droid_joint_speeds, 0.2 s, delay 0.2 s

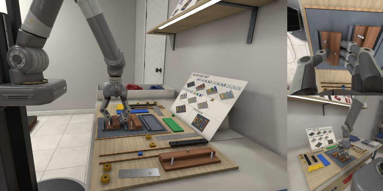R joints 13 21 5 133 -12 30 -18, 437 -57 54, 0 0 -100, 100 9 0, 27, tips 0 -27 175, 30 24 178, 0 24 178, -30 24 178. Torso joints 734. Base. Camera 449 -776 341, 16 96 -23, 99 -16 4

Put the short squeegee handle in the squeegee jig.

[0.00, 0.00, 0.00, 0.00, 0.00, 0.00, 0.00, 0.81, 0.000, -0.079, 0.024, 0.000, 0.041, 0.012, 0.000, 0.042, 0.012, 0.000, 0.042, 0.012, 0.000, 0.000, 0.000, 0.00]
